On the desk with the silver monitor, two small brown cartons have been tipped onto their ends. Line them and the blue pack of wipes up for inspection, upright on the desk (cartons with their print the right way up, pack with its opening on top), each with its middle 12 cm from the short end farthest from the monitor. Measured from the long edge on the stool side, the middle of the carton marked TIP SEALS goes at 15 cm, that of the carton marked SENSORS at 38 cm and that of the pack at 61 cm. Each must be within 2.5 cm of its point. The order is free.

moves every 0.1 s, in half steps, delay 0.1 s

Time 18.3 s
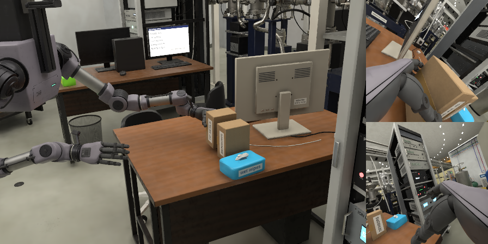C521 R431631536585538536551452429096t515488623i526605624m505606625r484606622l460602603e297634521 L527644632529529409405499469096t514511621i527382615m505383619r483383615l458389597e410619657

L497486505t502476503i501505502r500507503
hold
hold
hold
Li501505502r500508503
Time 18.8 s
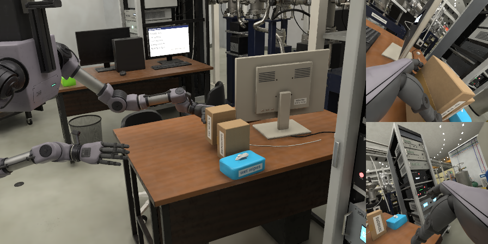C521 R431631536585537536551452429096t515488623i526605624m505606625r484606622l460602603e297634521 L527642633529529409405499469096t515510621i527382615m505383619r483383615l458389597e408620659

hold
L502498501
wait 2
L502498501
Lt502476504i501505502r500508503
L499498502i501504502r500509503
L485494506506500501500i501504502r500509503
L467490511513500505500i501505502m499512503r500508503
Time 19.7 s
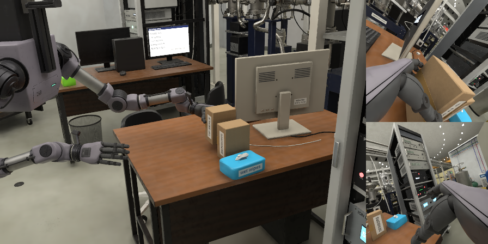C521 R431631536585537536551452429096t515488623i526605624m505606625r484606622l460602603e297634521 L527642633529529409405499469096t515511621i527382615m505383619r483384615l458389597e409620659

L447486519520498509500i501505502m499512503r500508503
L429482525527500510500i501505502m499512503r500508503
L423480529530500512500i501504502m499512503r500508503
L423480529532500513500i501504501r500508503
